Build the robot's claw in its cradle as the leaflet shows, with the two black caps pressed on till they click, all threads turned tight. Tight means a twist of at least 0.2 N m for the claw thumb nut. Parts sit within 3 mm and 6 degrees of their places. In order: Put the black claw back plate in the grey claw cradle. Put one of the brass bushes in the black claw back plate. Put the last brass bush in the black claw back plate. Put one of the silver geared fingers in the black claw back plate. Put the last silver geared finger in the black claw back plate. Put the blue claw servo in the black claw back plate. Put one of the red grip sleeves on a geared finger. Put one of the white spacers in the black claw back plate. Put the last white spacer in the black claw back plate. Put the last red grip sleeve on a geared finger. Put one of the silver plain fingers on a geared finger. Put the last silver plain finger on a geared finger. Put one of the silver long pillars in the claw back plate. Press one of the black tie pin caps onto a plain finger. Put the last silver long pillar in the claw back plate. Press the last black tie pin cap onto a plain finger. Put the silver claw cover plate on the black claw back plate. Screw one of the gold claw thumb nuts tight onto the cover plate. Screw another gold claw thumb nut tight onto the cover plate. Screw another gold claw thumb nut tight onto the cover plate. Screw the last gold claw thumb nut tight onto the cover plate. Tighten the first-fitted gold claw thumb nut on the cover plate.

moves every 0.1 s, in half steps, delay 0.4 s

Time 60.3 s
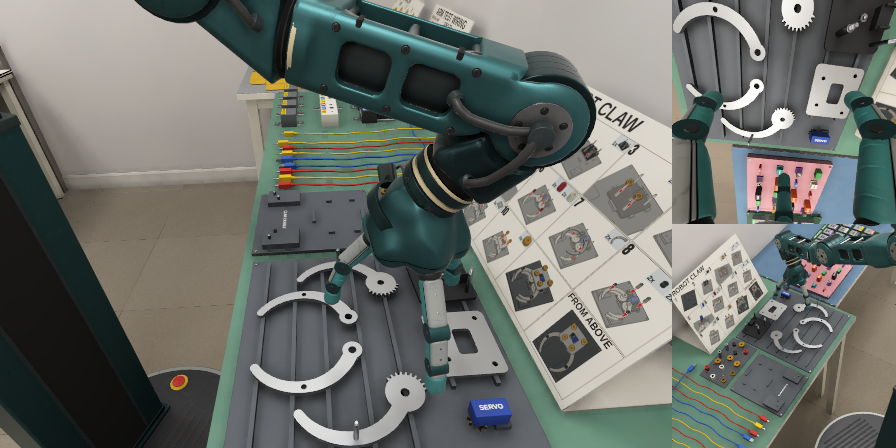C536 R513586322500600500594500467148t500416653i573542653m427542653e471503331

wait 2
R502502497501498498500
R504504491503494492500
R509506484505490489500
R511510478508486486500
R514510473508482481500
R511512466507478476500
R510510461507474473500
R507508456507470473500
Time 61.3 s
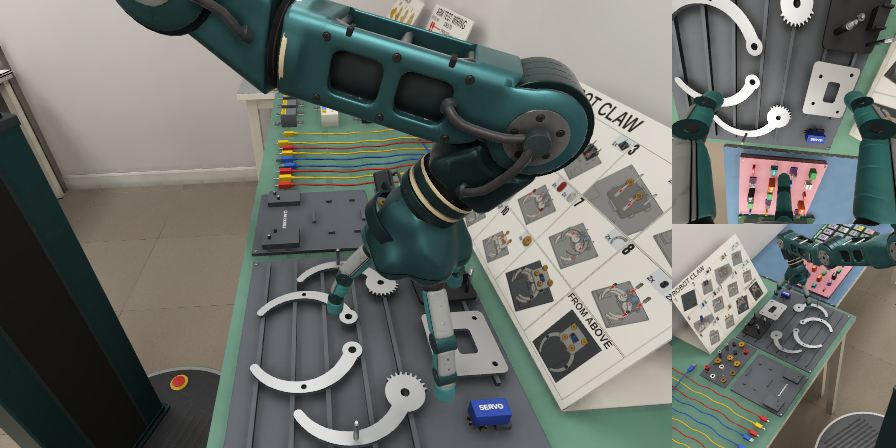C536 R514587319505600503596496472148t500416653i573542653m427542653e469505330

R502504452505464472500
R494502449502460470500
R485500445499456470500
R473498444495452472500
R463496442491450474500
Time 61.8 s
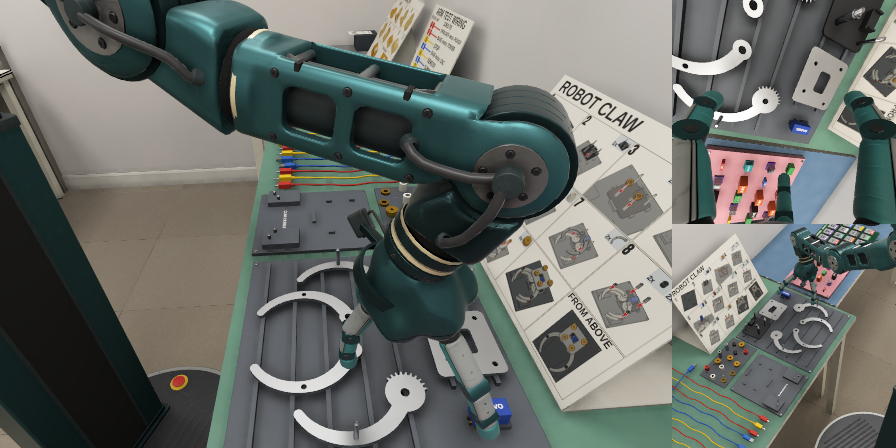C536 R517590310525596514597475494148t500416653i573542653m427542653e462511326

R450494443486448478500
R438492442483446483500
R427492444479446488500
R419492445477448491500
R412490448475448497500
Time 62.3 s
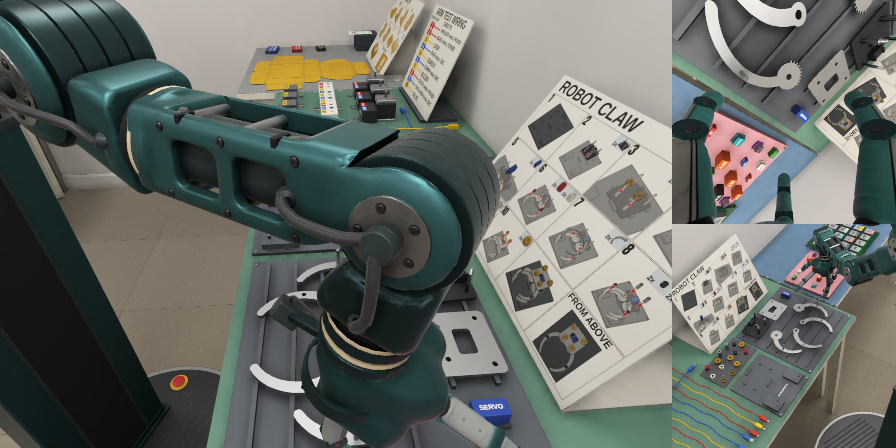C536 R511589295540588526581453534148t500416653i573542653m427542653e449522322

R406490449473450503500
R403488451471454506500
R402486455472458512500
R406484460472462515500
R408482464476466517500
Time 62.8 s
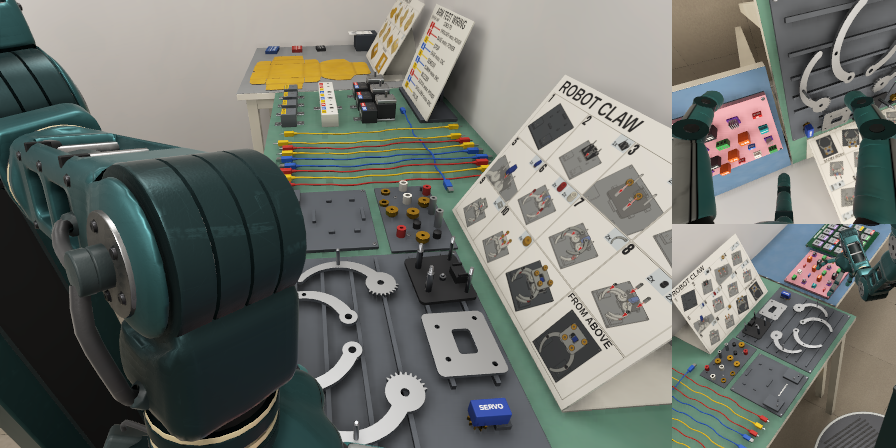C536 R490586280534590527550458576148t500416653i573542653m427542653e432531323

R414482469477470518500
R424482473480474518500
R432482479483478517500
R444484482485484514500
R458486487489488512500
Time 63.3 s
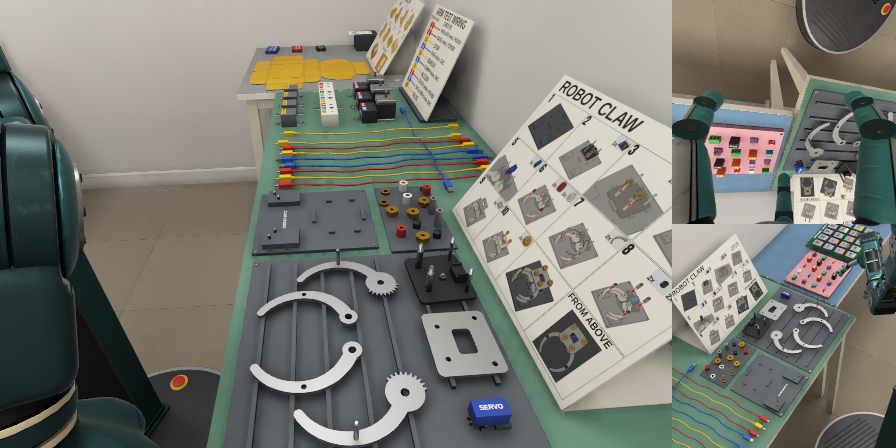C536 R465582269516598513522483596148t500416653i573542653m427542653e420536328

R470492494493492510500
R483494496495496507500
hold
hold
hold
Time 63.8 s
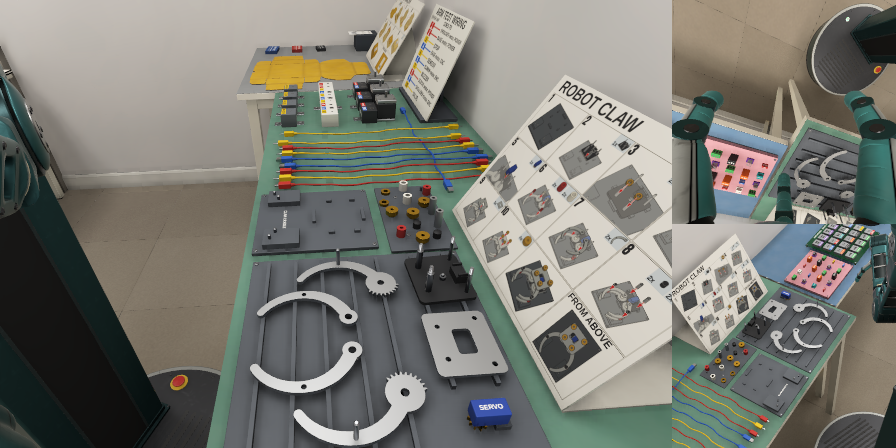C536 R449578264502600501507498600148t500416653i573542653m427542653e414539333

B500500504
B500500515
B500500531
R502500501 B500500546
B500500558
R503500502 B500500567
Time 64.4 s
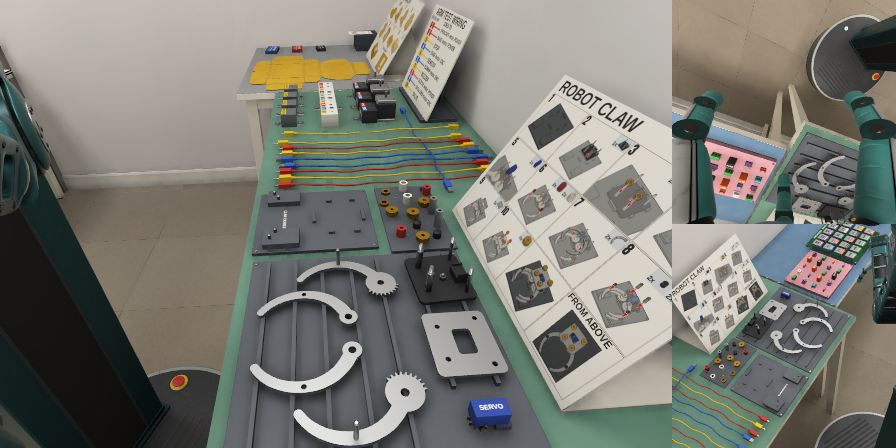C536 R448578264500600500505500600148t500416653i573542653m427542653e413539334

R502500501500498500500 B500500573
B500500575
R499500502 B500500572
B500500567
R500500500 B500500559
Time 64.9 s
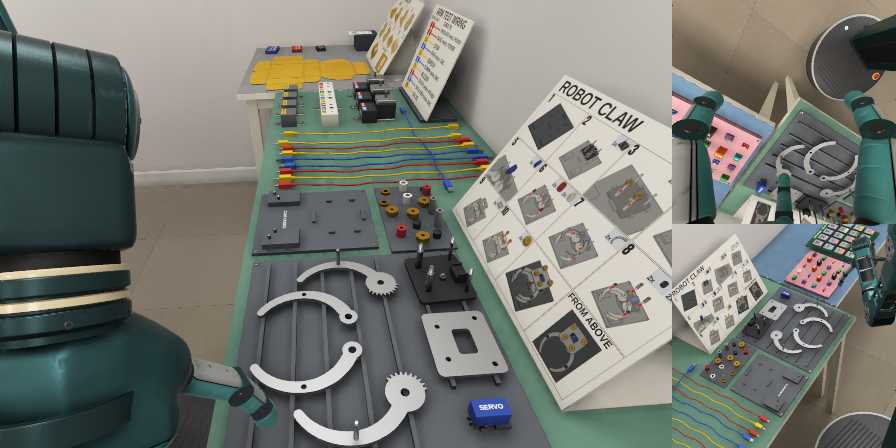C536 R465578279500600500486500599148t500416653i573542653m427542653e417539339

B500500548
B500500534
R500500497 B500500519
B502500510
R498500496500502500500 B508500514
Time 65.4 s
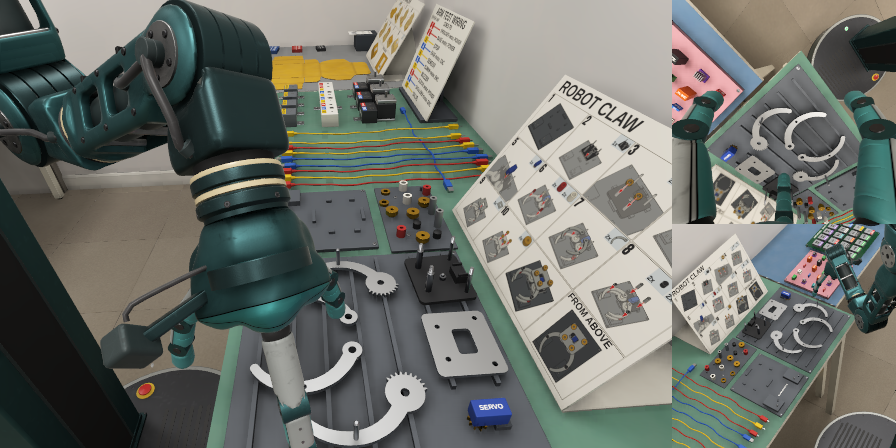C536 R482578301500600500462500592148t500416653i573542653m427542653e420539348

R500500500 B517500530
R505502503500500500500 B526501547
R508502506 B533502560
B537502567
B539502570
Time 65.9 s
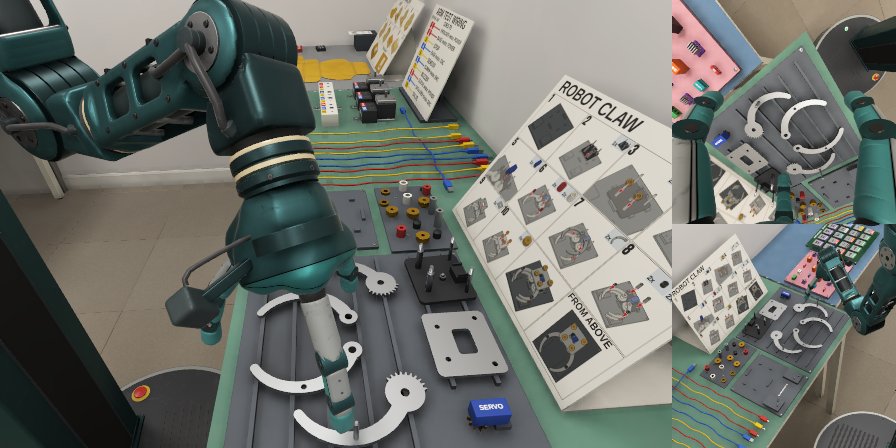C536 R487577308500600500456500590148t500416653i573542653m427542653e422539351

R499500502 B538502570
B535502565
B530502555
B523501542
B514501525
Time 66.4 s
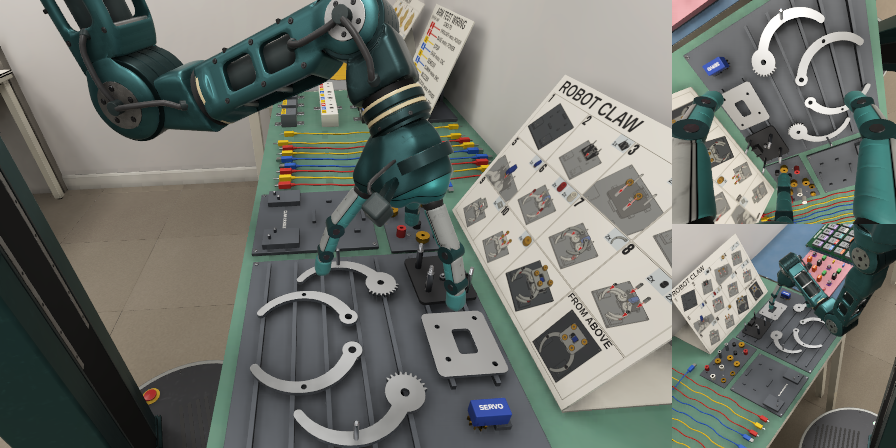C536 R514578339500600500436500577148t500416653i573542653m427542653e438539364

R496498495
hold
hold
hold
hold
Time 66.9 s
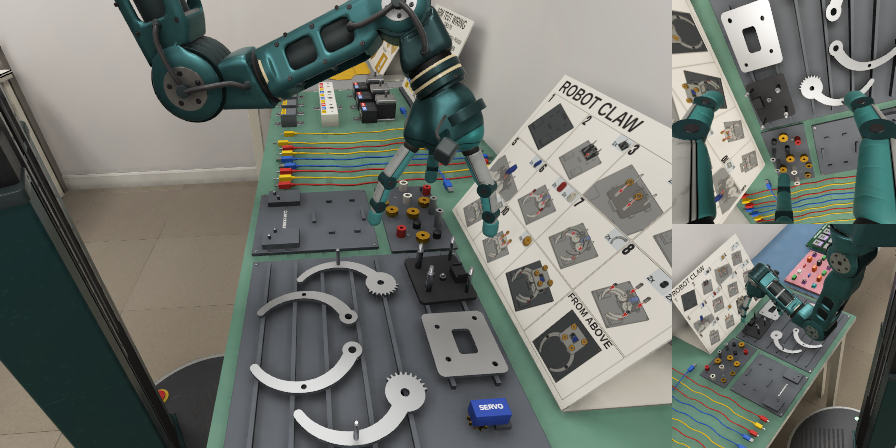C536 R527578363500600500425500566148t500416653i573542653m427542653e450539378

hold
hold
hold
hold
hold
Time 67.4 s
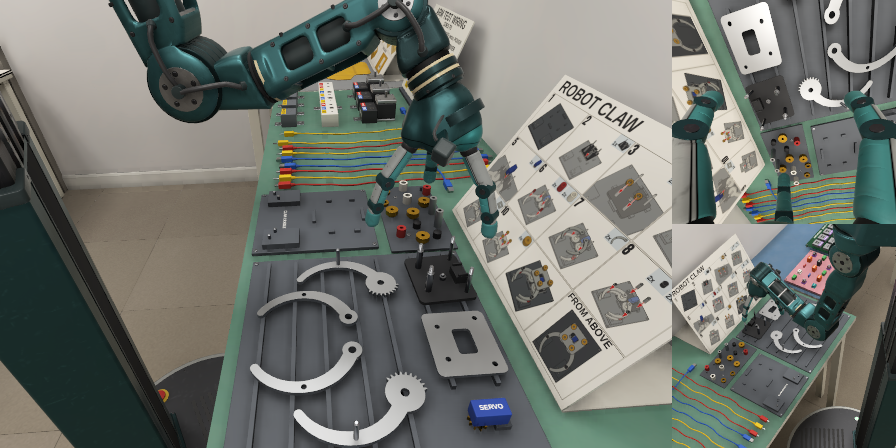C536 R526578362500600500425500566148t500416653i573542653m427542653e450539377

hold
hold
hold
hold
hold
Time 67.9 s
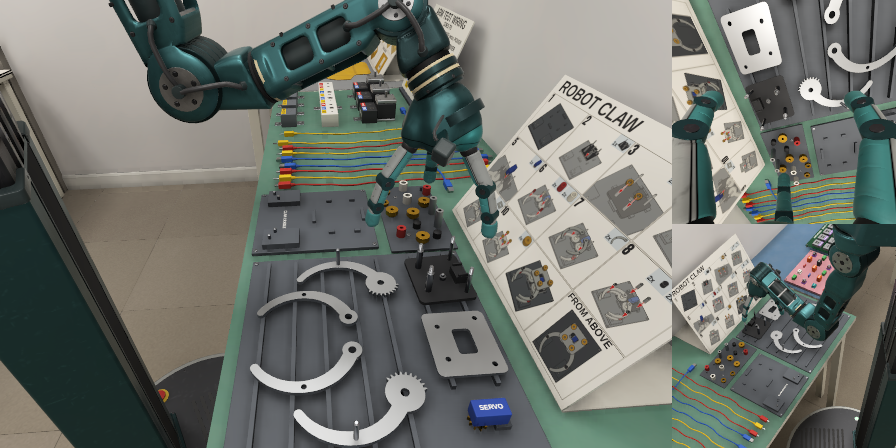C536 R526578362500600500425500566148t500416653i573542653m427542653e450539377

hold
hold
hold
R507498500500504500500t500504500i497498500m503498500
R516496502500510500500t500509500i492495500m508495500
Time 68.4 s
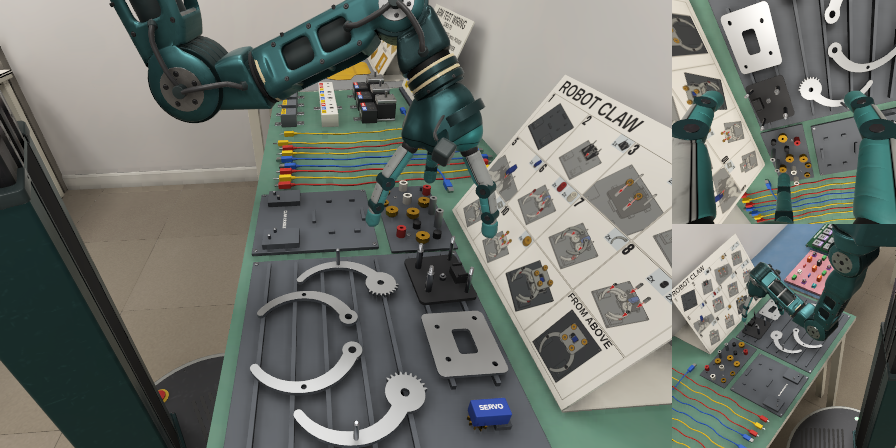C536 R526578362500600500425500566148t500416653i573542653m427542653e450539378

R529496501500516500500t500512500i490494500m510494500
R536500501500520500500t500510500i491495500m509495500
R540500502500520500500t500507500i497498500m503498500
R535502503500520500500t500502500
R523512502500514500500t500503501i488493501m512493501
R512526501500508500500t500496500i499499500m501499500
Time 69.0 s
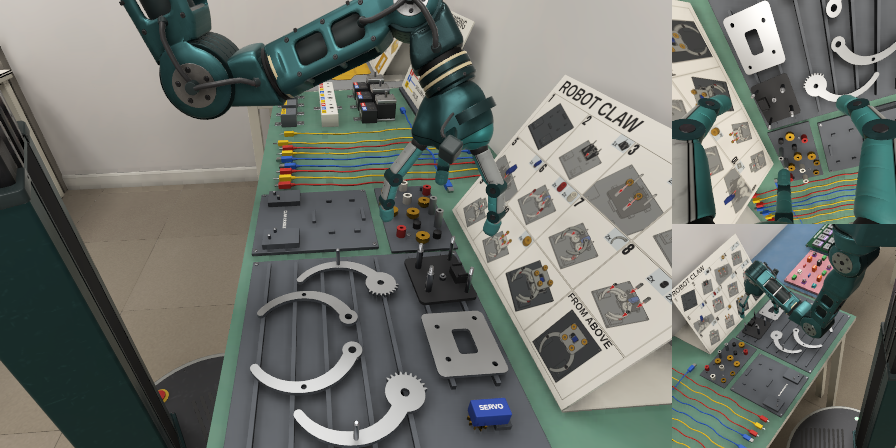C536 R531577362500600500431500572130t500427653i563537653m437537653e454538378

R504546501t500500499i498499500m502499500
R502562501i504502499m496502499
R500570500
R500572500
R500572500
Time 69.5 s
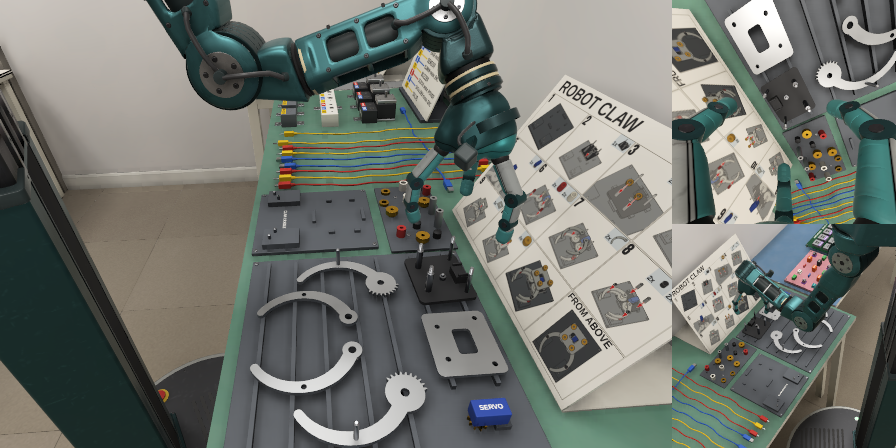C536 R537581362500600500441500580117t500430653i556533653m444533653e462535378

R500568500
R500554500
R498540499
R500522500
hold
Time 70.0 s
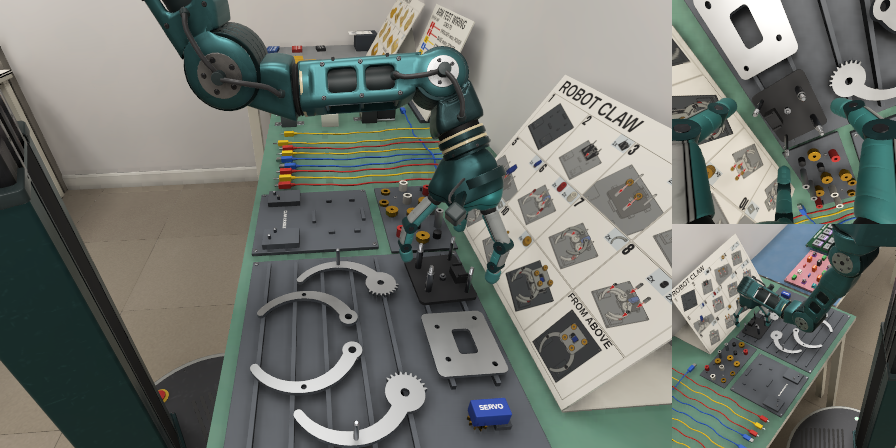C536 R537600362499600500441499580120t500431652i559534653m441534653e461535378

hold
hold
hold
R498504499
R498508499
R497512500
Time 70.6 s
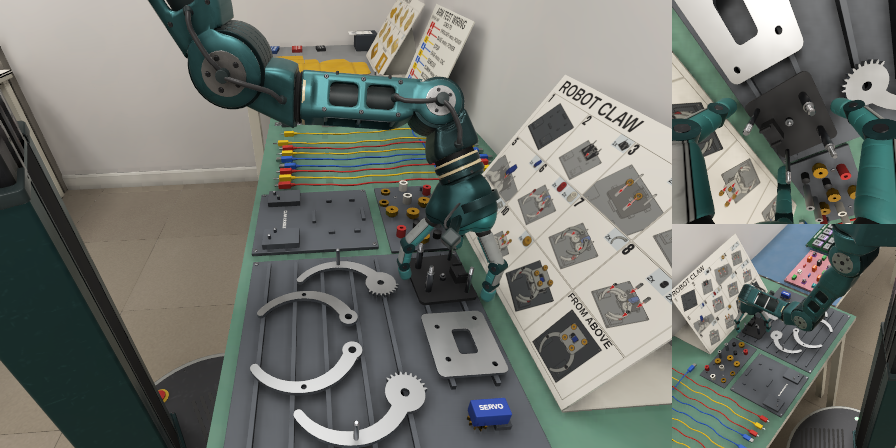C536 R537607362500600500441500580120t500431652i559534653m441534653e463535378

R497512500
R500512500
R500510500
R500506500
hold
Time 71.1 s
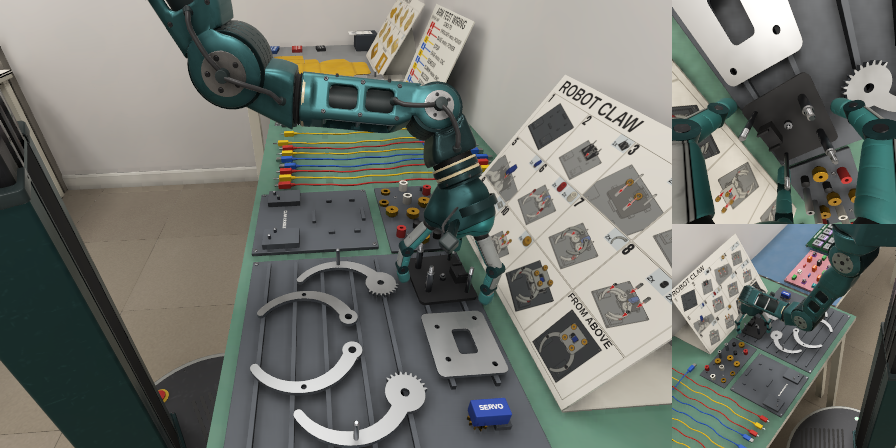C536 R537609362500600500441500580120t500431652i559534653m441534653e463535378

hold
Rt500507500i497498500m503498500
Rt500508500i496498500m504498500
Rt500506500i496498500m504498500
Rt500497500i496498500m504498500
R500500500i496498500m504498500
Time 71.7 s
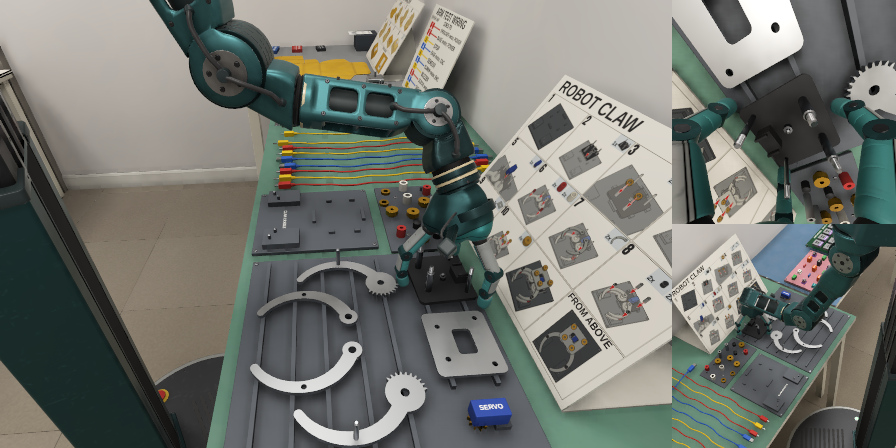C536 R537611362500600500441500580120t500431652i559534653m441534653e463535378

Rt500501501i495497501m505497501
Rt500510501i487492501m513492501
Rt500517500i479488499m521488499
Rt500515500i478487499m522487499
hold
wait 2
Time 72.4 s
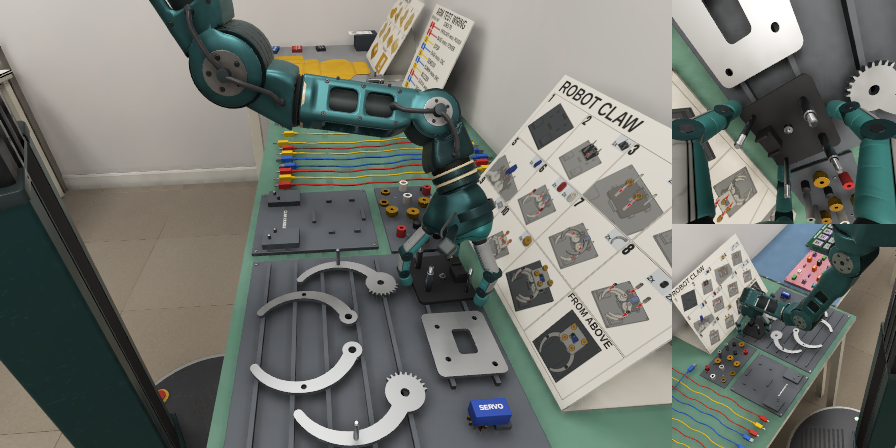C536 R537611362500600500441500580107t500438653i554531653m447531653e463535378

R499488502
R495476507
R483468520499500502500
R467466536
R454476555499502502500
R446490567
R441500573500504503500
R440500575
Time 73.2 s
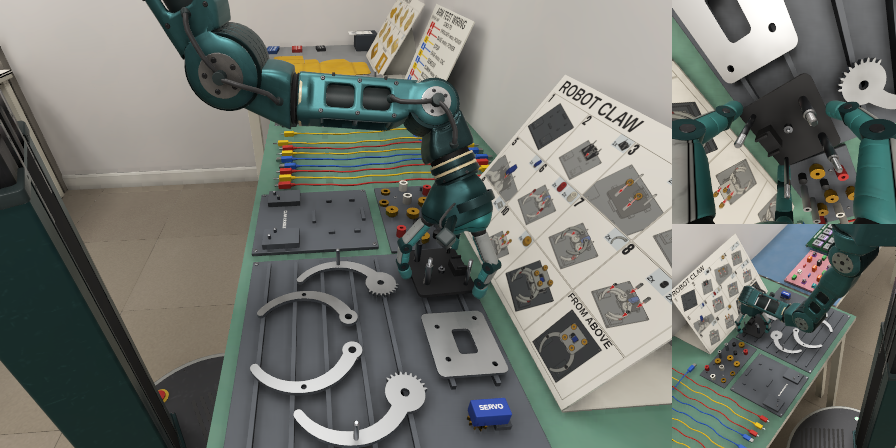C536 R535607364500600500441500580107t500438653i553531653m447531653e460536379

R438500574500502503500
R438500574500502503500
R438500574502502504500
R438498574502502504500
R439500572500502503500
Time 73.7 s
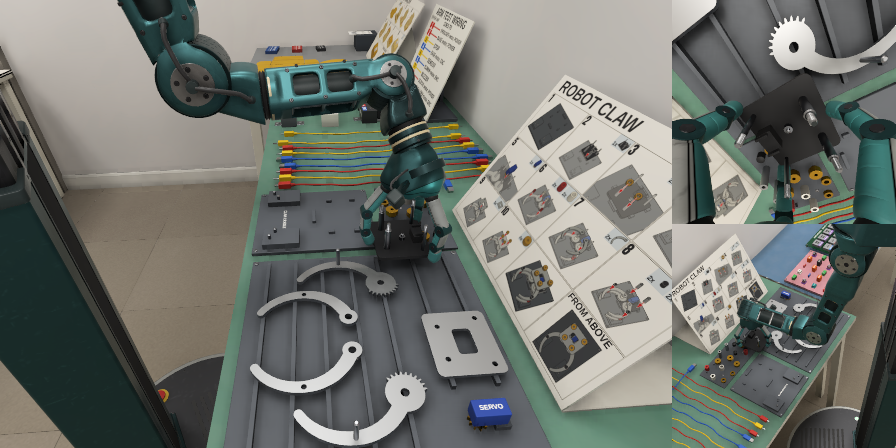C536 R522604381499600499442500582107t500438653i553531653m447531653e448539383

R446502567500502503500
R458510553
R470518540502502504500
R483520520
R494518508i478488499m522489499
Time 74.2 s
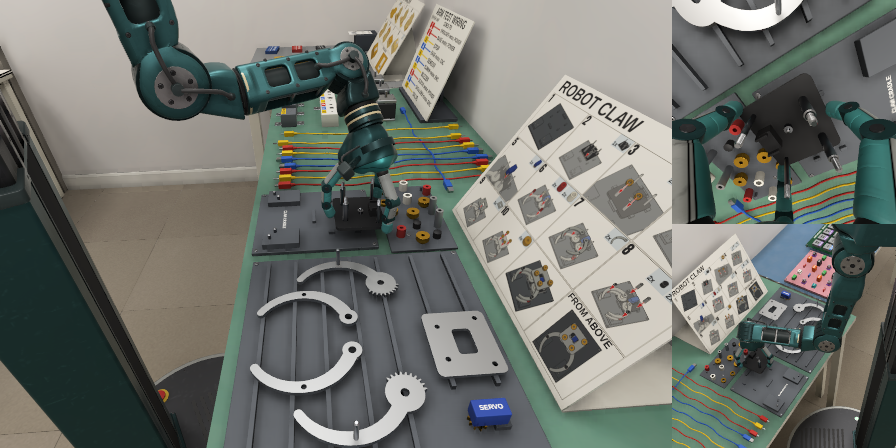C536 R505604400497600499444499583107t500438653i553531653m447531653e439540384

Ri478489499m522489499
R500502500i478489499m522489499
Ri478489499m522489499
Ri478489499m522489499
Ri478489499m522489499
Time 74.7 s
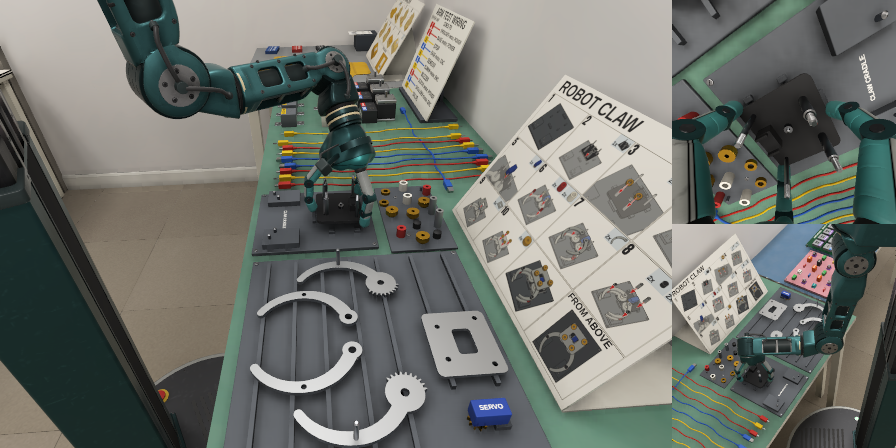C536 R498608409496600499445498584107t500438653i553531653m447531653e438540385

R500502500i478489499m522489499
R498504499i478489499m522489499
R498504499i478489499m522489499
R500504500i478489499m522489499
R500504500i478489499m522489499
R500504500i478489499m522489499
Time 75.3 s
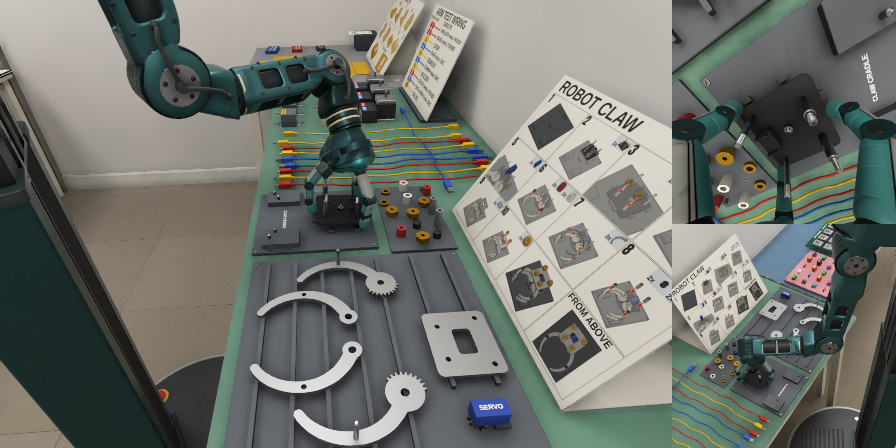C536 R498609409495600500445498584107t500438653i553531653m447531653e439540385

Ri478489499m522490499
R500502500i478489499m522490499
Ri478489499m522490499
Ri478489499m522490499
R500502500t500510500i483492500m517492500
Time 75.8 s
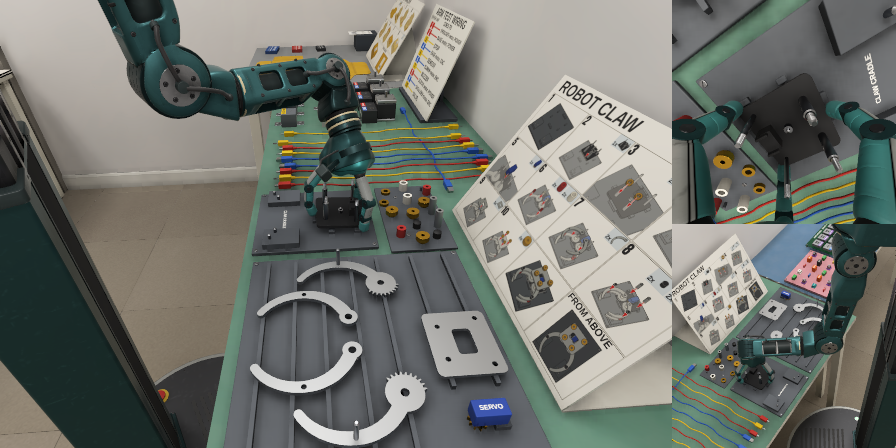C536 R498610409495600500445498583107t500438653i554531653m447531653e439540385

Rt500504500i494497500m506497500
Rt500499500i501500500m499500500
Rt500499500i501501500m499501500
Rt500498500i501501500m499501500
Rt500497500i502501500m498501500
Rt500496500i503502500m497502500
Ri504502500
Rt500499500
Ri503502500m501500500
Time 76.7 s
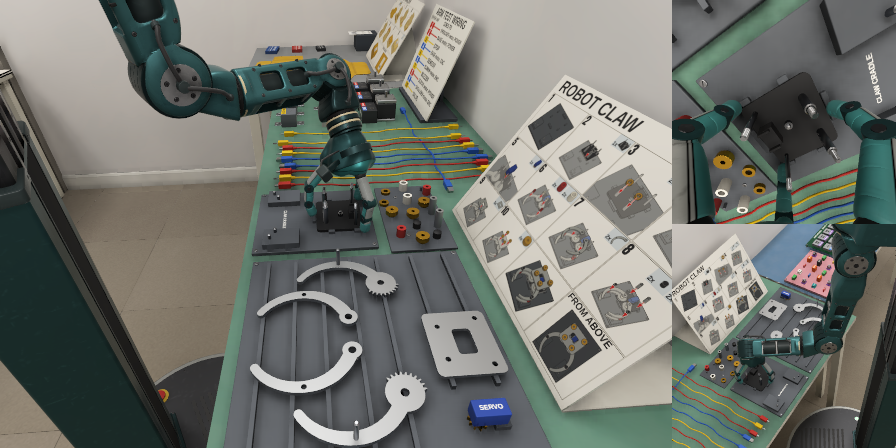C536 R498610409495600500445498583111t500436653i555532653m445532653e439540385

hold
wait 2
R500482500i499499500
R500462500
R500442500i498499500
R500434500t500503500m502499500
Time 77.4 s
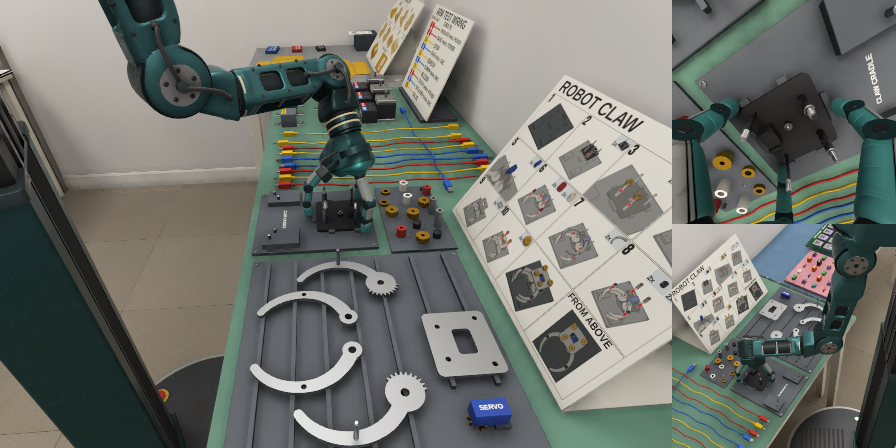C536 R498611409495600500445498584117t500433653i559534653m443533653e439540385

R502444501t500508500i494496500m506496500
R504464505500502500500t500511500i490494500m510494500
R514484515500504500500t500509500i490494500m510494500
R525494523500508500500t500506500i490494500m510494500
R536500533500510500500t500504500i490494500m510494499
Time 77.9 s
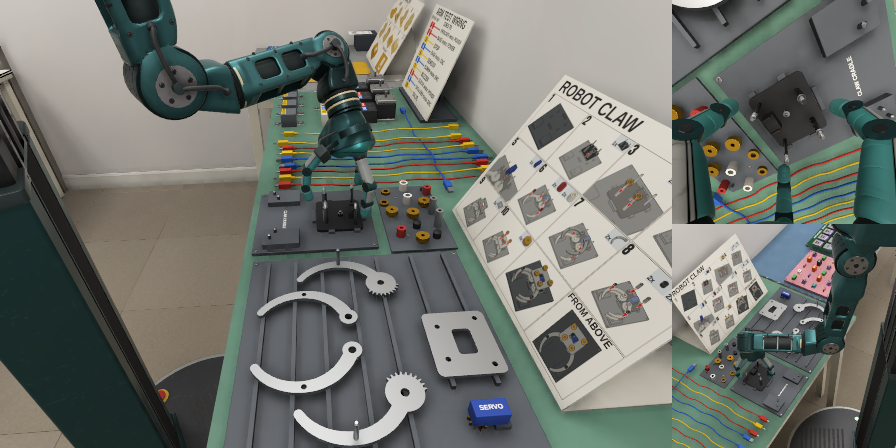C536 R498600409496600500445498583115t500434653i558533653m444533653e438541384

R541500539500512497500t500504499i490494497m510494494
R542500542500512497500t500506499i490494492m510494489
R542500542500514497500t500509498i490494488m511494485
R542500542500514497500t500512493i489494487m510494489
R543500540500512497500t500511490i490494491m510494494
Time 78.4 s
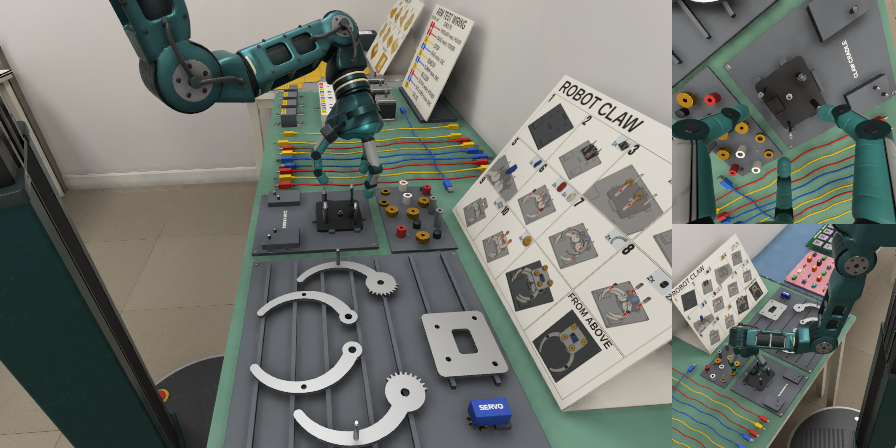C536 R503595413496600500449498586085t500446653i544525653m458524653e443539389

R541500539500512497500t500511487i491495496m509495499
R538498537501512498500t500511491m504497500
R529498528501510498500t500509495i495497500m503498500
R521500519500506497500t500506498
Rt500505500
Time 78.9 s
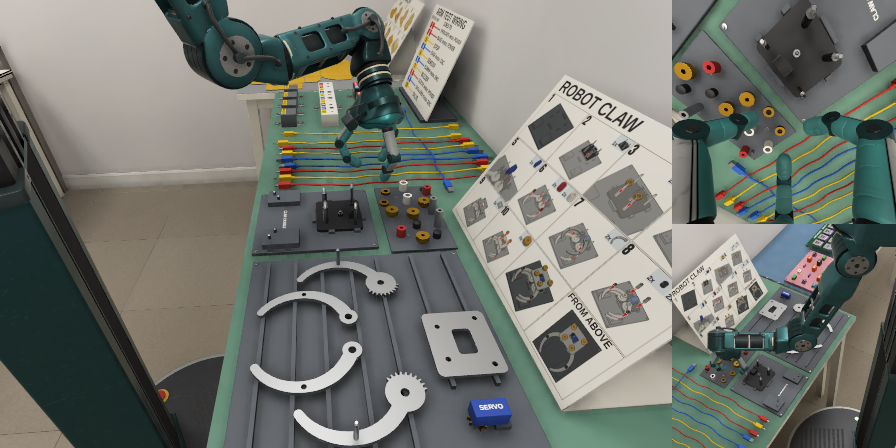C536 R514595424498600500460500592049t500461646i527515638m475515637e456534400

R503498502t500504500
Rt500501500
R500500500t500503500
hold
hold
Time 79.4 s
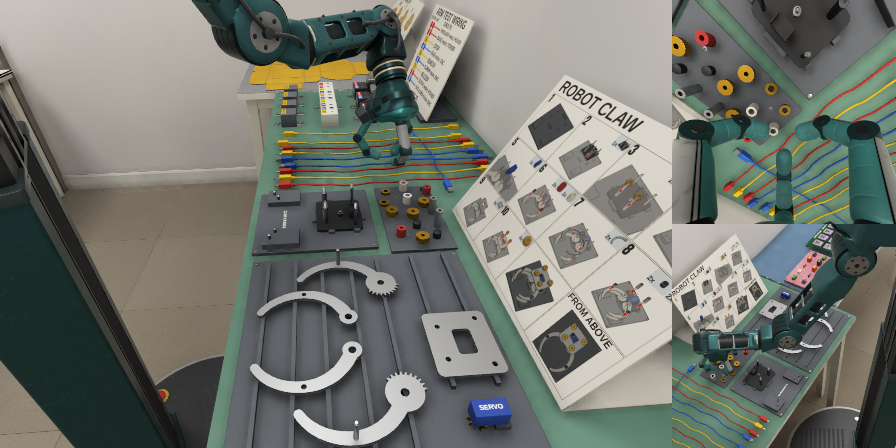C536 R521595431500600499467501594031t500474637i519511637m481511636e464529406

hold
hold
hold
hold
hold
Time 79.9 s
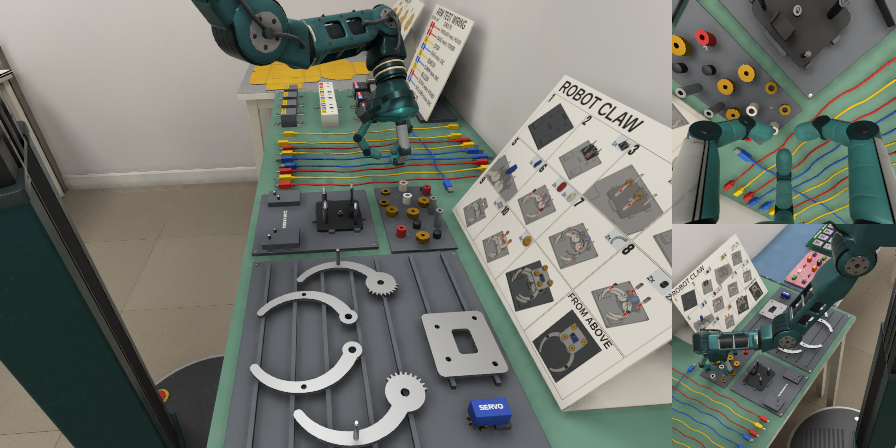C536 R521595431500600499466501594027t500478637i519511637m481511636e464529406

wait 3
R500504500
R500514500
R500532500
R500550500
R500560500
R500560500
R500550500
R500536500
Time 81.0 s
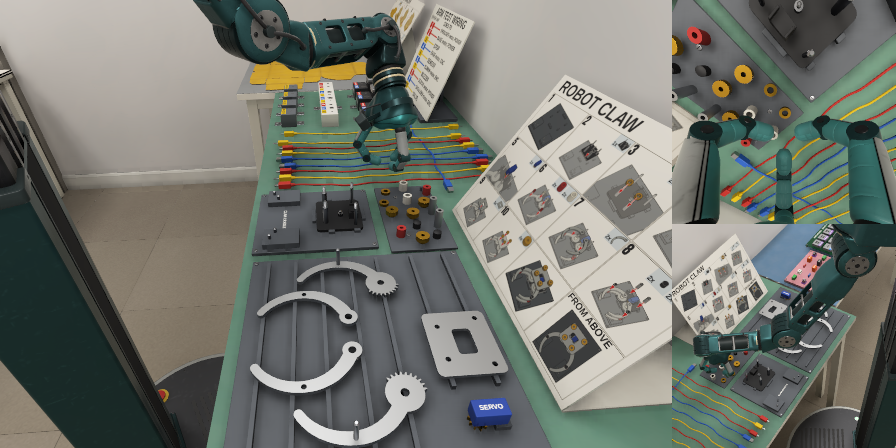C536 R521600431500600499466501594027t500478637i519511637m481511636e464529407

R500520500
hold
hold
hold
R500502500
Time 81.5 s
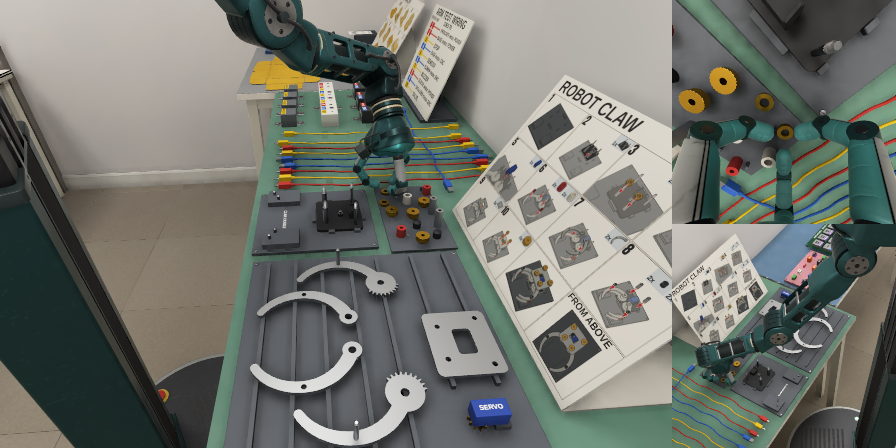C536 R521613431500600499467501594027t500478637i519511637m481511636e469525411

R500508500
R500510500
R500510500
R500508500
R498506499
R500504500
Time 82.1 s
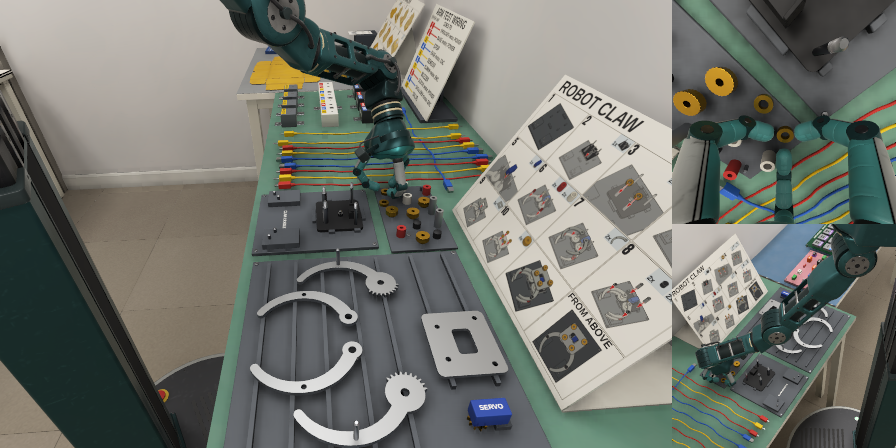C536 R521614431500600499467501594027t500478637i519511637m481511636e470524411

hold
hold
R500502500502500501500t500504500i496498500m503498500
Rt500505500i495497500m504498500
Rm504498500
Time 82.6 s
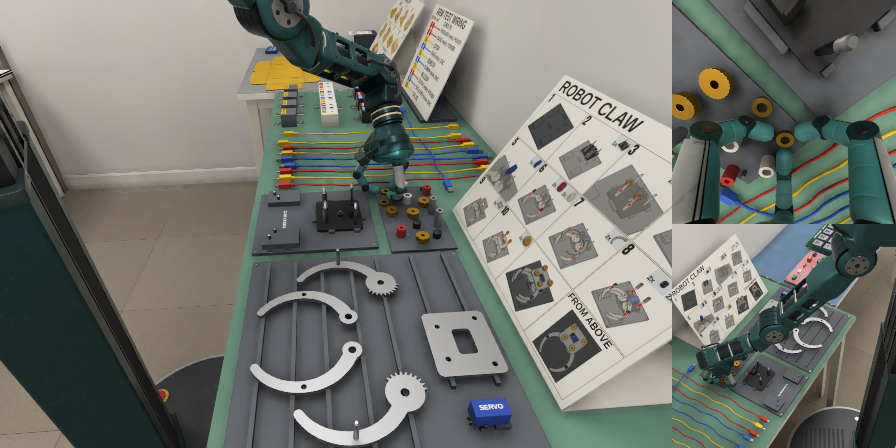C536 R521616431500600499466501594027t500478637i519511637m481511636e472522413

R498500499t500504500i496497500m504498500
Rt500503500i496497500m504498500
Rt500499500i499500500m501500500
Rt500501499i497498498m503498498
R500502500t500502497i496498496m504498496
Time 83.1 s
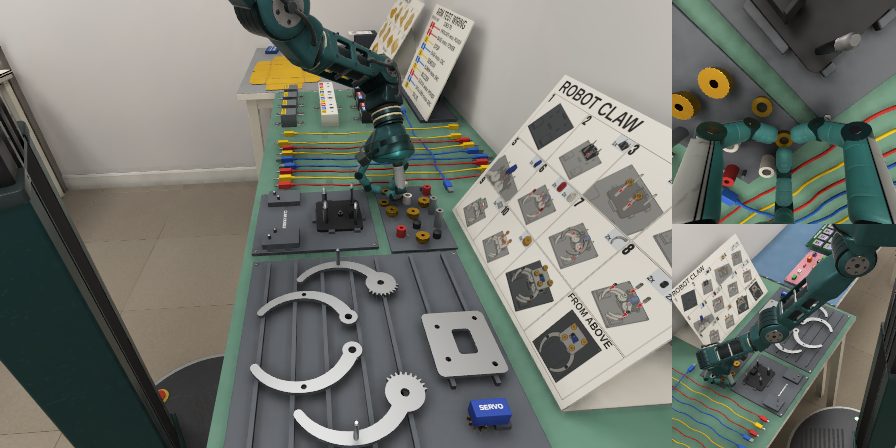C536 R521616431500600500466500594018t500483637i515508637m484509636e472522413

Rm504498497
Rt500503498i496497497
Rt500503499m504498498
hold
hold
R500484500
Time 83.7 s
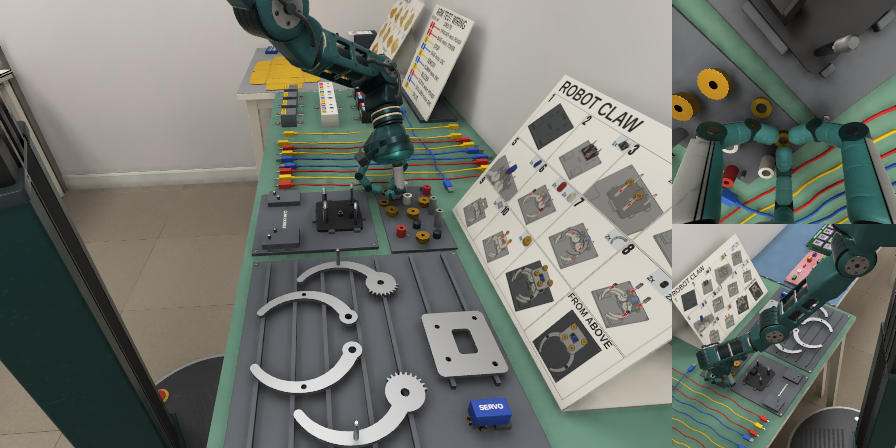C536 R520616431500600500466500594015t500484636i513507636m486508636e472522412

R496468499
R481454492500498500500
R468446483
R451442475500496500500
R436444469500494500500
R425460464500492500500
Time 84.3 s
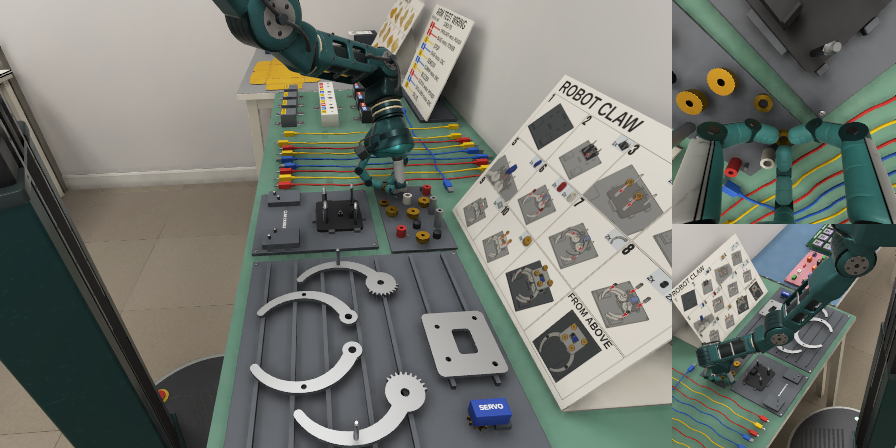C536 R520612431500600500466500594014t500484636i513507636m486508636e469525410

R420480461499492502500
R423494460499492502500
R426500463500494500500
R439504469500494500500
R455506478
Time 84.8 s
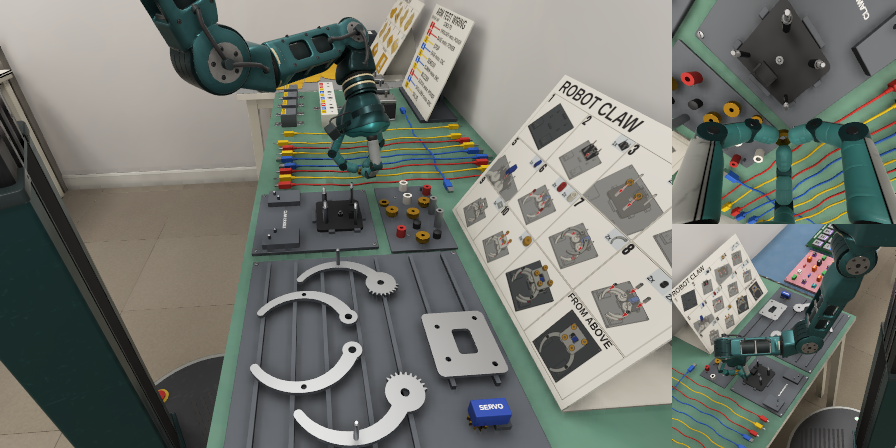C536 R505599423501600501462500592014t500484636i513507636m486508636e451537397

R472508488499498502500
R489512495
R498512499
hold
hold
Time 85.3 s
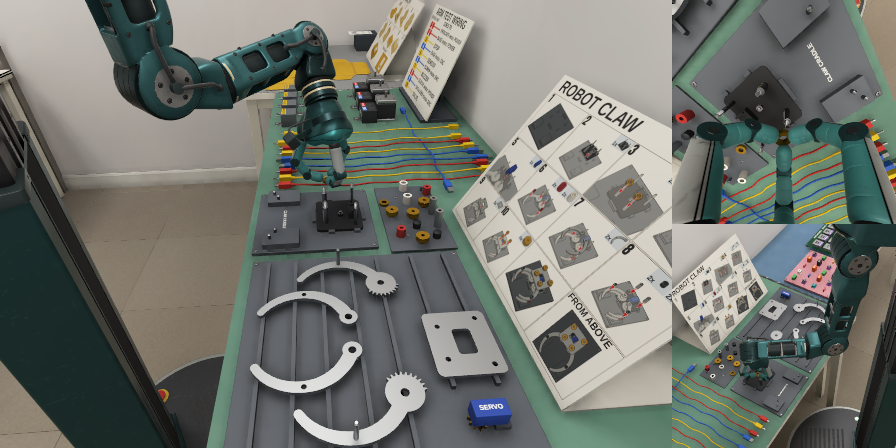C536 R489599415501600500457500590014t500484636i513507636m486508636e435541384

R500500500i497497498m503497498
R500502500503500500500
R499506502507500500500
R498510499506500499500
R498510499i497497498m503497498
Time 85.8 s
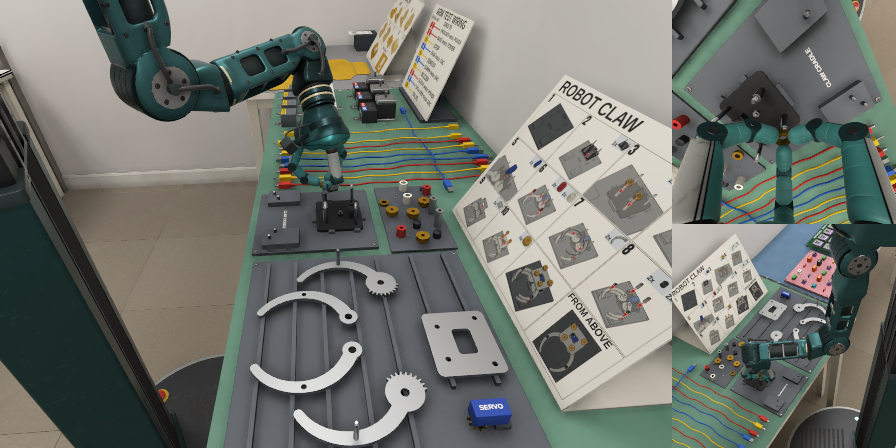C536 R488601415500600500457500590014t500484636i513507636m486508636e434541383

R500510500i497497498m503497498
R499508502i497497498m503497498
R502508501i497497498m503497498
R500508500i497497498m503497498
R500508500i497497498m503497498
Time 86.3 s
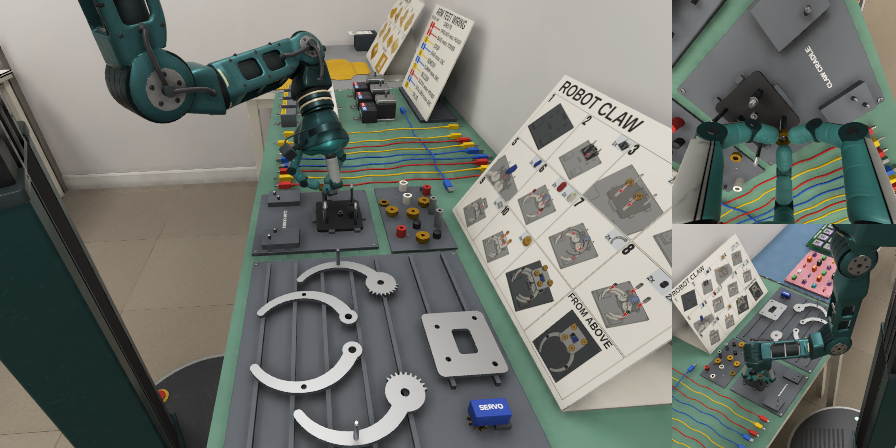C536 R488603415500600503457497590014t500484636i513507636m486508636e433541382

R500510500i497497498m503497498
R500522500i497497498m503497498
R500530500i497497498m503497498
R500534500i497497498m503497498
R500532500t500503498i497496498m503497498
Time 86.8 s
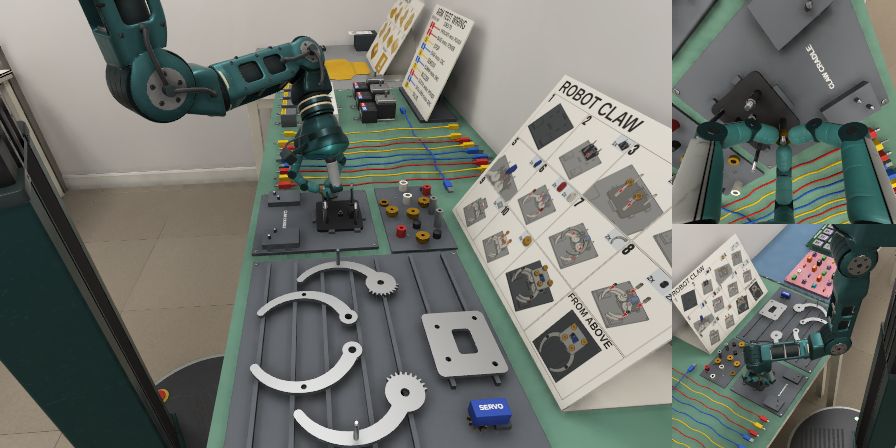C536 R488605415501600503457497590014t500484636i513507636m486508636e434541382

R500524500i497496498m503497498
R500514500i497496498m503497498
Ri497496497m503497497
Ri497496498m503497498
Ri497496498m503497498
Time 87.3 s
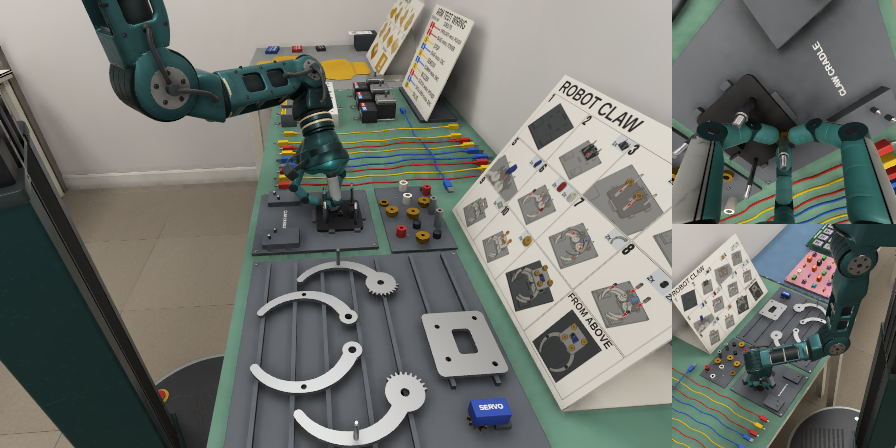C536 R488613415500600503457497590014t500484636i513507636m486508636e434541383

Ri497496498m503497498
R500500500i497496498m503497498
Ri497496498m503496498
Ri497496498m503496498
Ri497496498m503496498
Ri498497498m502497498
Rt500501499i499499499m501499499
Rt500499500i501500500m499500500
hold
Rt500498500i502501500m498501500
Rt500497500i503502500m497502500
Rt500497500i504502500m497502500
Rt500497500
Ri502501500
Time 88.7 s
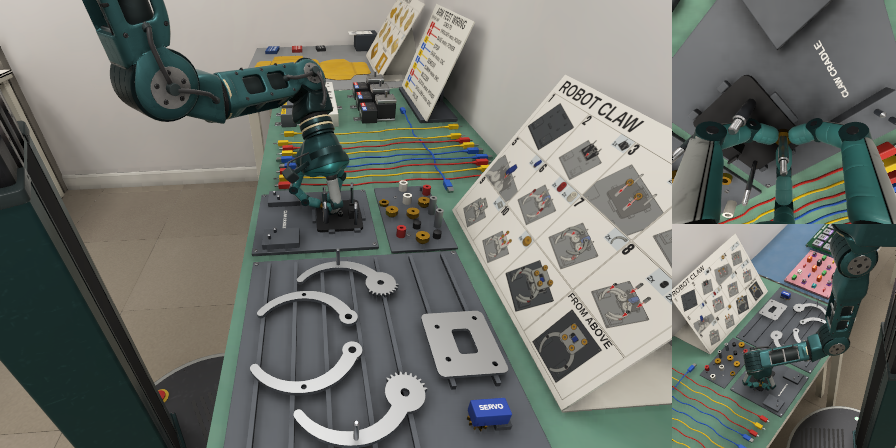C536 R488613415501600503457497590015t500484636i513508636m486508636e435541383

hold
Rt500499500i502501500m499501500
R500486500t500499501
R500470500t500499501
R501450498500498500500
R503436500
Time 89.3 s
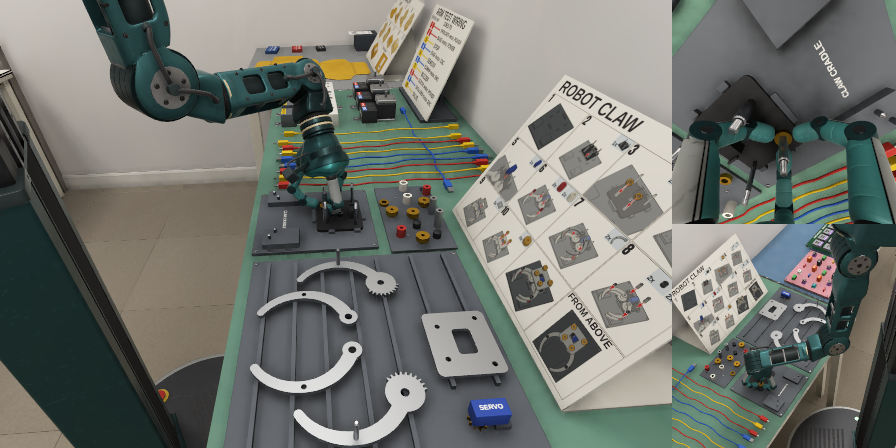C536 R488613415501600503457497590024t500480636i517510636m483510636e435541383

R515444503500490500500
R528462505500482500500
R544482507497474500500
R553494508497470500500
R556500510498466499500
